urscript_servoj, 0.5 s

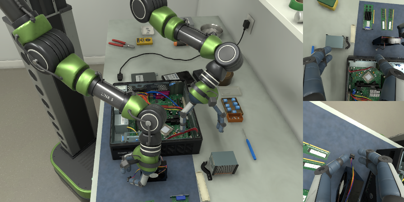R joints -15 25 50 -33 -67 -147, 556 -180 868, -38 -30 -87, -91 32 28, 21, tips 0 -20 145, 12 19 146, -12 19 146. L joints -5 32 55 45 -99 42, 667 53 982, 29 -31 -91, -73 -69 0, 106, tips 0 63 146, 12 -60 147, -12 -60 147. Torso joints 796. Camera 854 -419 1578, -46 54 -70, 76 65 0
servoj([-0.2591, 0.4308, 0.8698, -0.5719, -1.1668, -2.5587]) # right
rq_move(212) # right
set_thumb([0.000, -0.020, 0.145]) # right
set_index([0.012, 0.019, 0.146]) # right
set_middle([-0.012, 0.019, 0.146]) # right
servoj([-0.0897, 0.5610, 0.9638, 0.7793, -1.7210, 0.7258]) # left
rq_move(41) # left
set_thumb([0.000, 0.063, 0.146]) # left
set_index([0.012, -0.060, 0.147]) # left
set_middle([-0.012, -0.060, 0.147]) # left
set_torso([0.796])

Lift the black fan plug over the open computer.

servoj([-0.2583, 0.4642, 0.7383, -0.5912, -1.0684, -2.4993]) # right
rq_move(211) # right
servoj([-0.0899, 0.5605, 0.9646, 0.7793, -1.7212, 0.7260]) # left
rq_move(40) # left
set_thumb([0.000, 0.063, 0.145]) # left
set_index([0.012, -0.061, 0.146]) # left
set_middle([-0.012, -0.061, 0.146]) # left
